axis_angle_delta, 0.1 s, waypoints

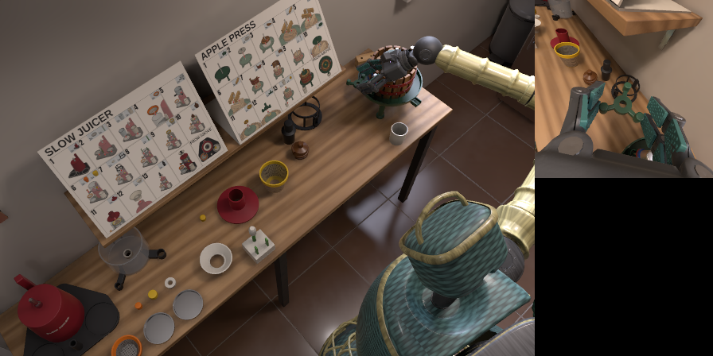R 777 -357 1020, 47 62 -63, 80 -60 0, 70. Base. Camera -47 446 2323, 45 -22 -87, -52 -85 -5

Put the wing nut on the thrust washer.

position: 0.7 -5.2 1.9; rotation: -0.10 0.17 -0.98 2.6; gripper: 5.5
